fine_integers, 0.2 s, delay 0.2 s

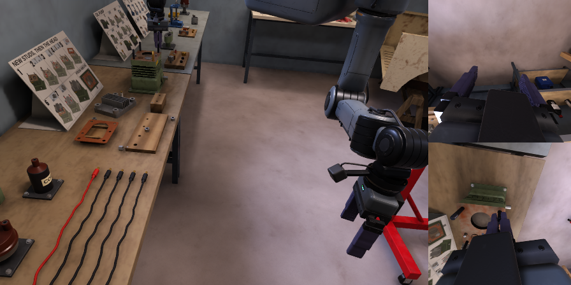R -52 -739 200, 0 0 -100, -85 52 0, 8. L 361 441 193, 12 -4 -99, 87 48 9, 94. Base. Camera 880 488 673, -63 -54 -57, -69 72 8
-5184,-73860,19982,15379,-27366,-50,823,36079,44108,19257,15415,25901,468,9400,0,0,0

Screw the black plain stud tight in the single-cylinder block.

-5089,-73911,19973,15401,-27362,-24,2323,36119,44096,19274,15414,25898,470,9400,-5,-10,-1
